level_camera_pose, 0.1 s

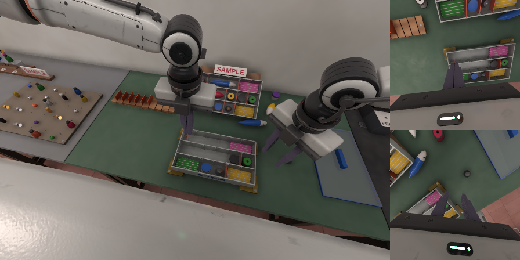R 227 418 186, -1 100 0, 52 0 -85, 41. L -20 392 260, 0 100 1, 98 0 -21, 0. Base. Camera 484, 0 84 55, 100 0 0
R557605297499600500552500415041 L495598315500600501598500479000 B500500500

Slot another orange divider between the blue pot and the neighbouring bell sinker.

R569605298500600500535500406041 L503598305500600500598500479000
